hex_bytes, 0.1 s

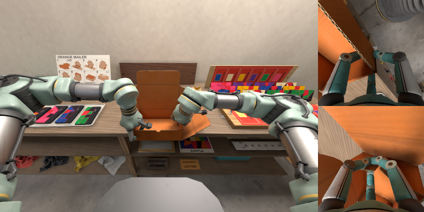R 109 407 409, -1 87 48, -49 42 -77, 0, tips 0 -5 145, 5 3 145, -9 4 146. L -114 419 317, 1 100 1, 0 1 -100, 8, tips 0 14 142, 8 -6 141, -12 -4 142. Base. Head 0 37. Camera 452, 0 61 79, 100 0 0

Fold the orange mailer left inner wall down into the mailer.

800800800800800800AFD8008008008008008008008008007F78068008018AB7FEFFF80084683385A7C68407BA7DA853800800800800800
